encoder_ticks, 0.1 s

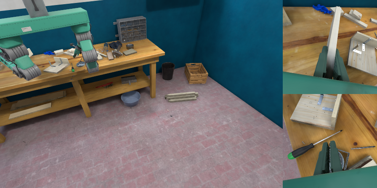R joints 6 -33 49 101 72 -111 150, 440 -140 904, 40 55 -73, 89 -41 18, 5. L joints 26 -16 81 44 79 -99 150, 591 324 989, 64 -52 -57, -64 -77 0, 14. Torso joints 248. Base. Camera -1303 -25 1604, 68 -37 -64, -52 -86 -5
2117,1673,2601,3192,2870,784,3753,5,2345,1869,2968,2545,2948,927,3749,14,248,0,0,2048

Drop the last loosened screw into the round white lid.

2171,1578,2578,3265,2805,900,3839,3,2345,1871,2971,2545,2949,925,3753,0,246,0,0,2048
